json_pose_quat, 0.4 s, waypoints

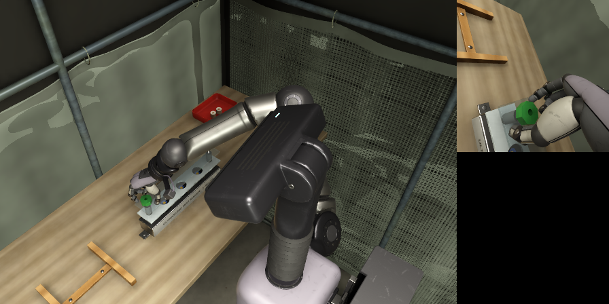R 490 -37 131, -1 0 -100, 85 52 -1, 27, tips 13 12 104, 13 67 106, 6 36 62, -9 34 55. Base. Camera -101 347 977, 44 -55 -71, -79 -62 -1
{"arm": {"position": [0.490, -0.037, 0.131], "rotation": [0.003, -0.490, -0.872, 0.003], "gripper": 0.027, "thumb": [0.013, 0.012, 0.104], "index": [0.013, 0.067, 0.106], "middle": [0.006, 0.036, 0.062], "ring": [-0.009, 0.034, 0.055]}, "base": [0.000, 0.000, 0.000]}

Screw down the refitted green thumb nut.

{"arm": {"position": [0.492, -0.040, 0.131], "rotation": [0.001, -0.063, -0.998, 0.001], "thumb": [0.013, 0.011, 0.104]}}
